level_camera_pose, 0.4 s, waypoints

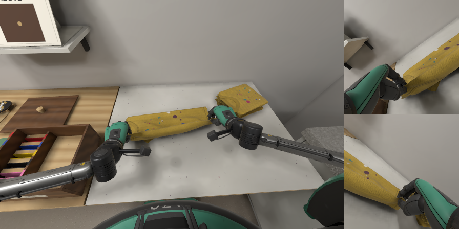R 185 475 354, -6 93 36, -16 -37 92, 0, tips 16 46 121, 24 57 126, 4 56 125, -12 51 122, -28 53 109. L -180 475 275, -5 93 36, 16 36 -92, 0, tips 16 -41 125, 21 -55 127, 6 -53 126, -13 -47 121, -28 -49 109. Base. Head -5 48. Camera 1372, 0 78 63, 100 0 0
R546619339494593536484463592000t500500500i500500500m500500500r500500500l500500500 L455619319495593536516536408000t500500500i500500500m500500500r500500500l500500500 B500500500 E500500

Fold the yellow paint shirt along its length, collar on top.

R546618339494592537484462591000t504525486i496481492m500491496 L455618320494593536516537408001t503465482i497525489m498512494
